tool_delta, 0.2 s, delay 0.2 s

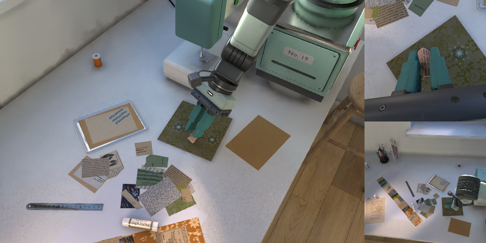R 42 663 513, -44 83 -35, -63 0 78, 18. Camera 711, 1 78 63, 100 -2 0

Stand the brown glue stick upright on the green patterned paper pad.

R481490513501499498500
